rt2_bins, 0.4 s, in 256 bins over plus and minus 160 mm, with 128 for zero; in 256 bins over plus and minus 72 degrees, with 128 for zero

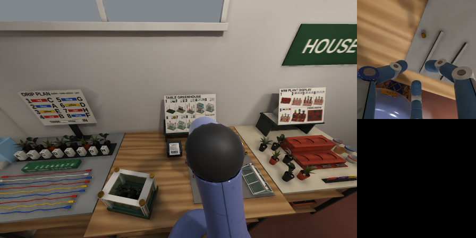R 409 7 193, 1 1 -100, -14 -99 -1, 33, tips 0 -25 147, 21 12 146, -22 12 146. Base. Camera 27 143 805, 81 -8 -58, -9 -100 0

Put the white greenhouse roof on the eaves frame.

0 121 50 121 128 128 131 196 128 128 128 128 128 128 128 128 128 128 128 128
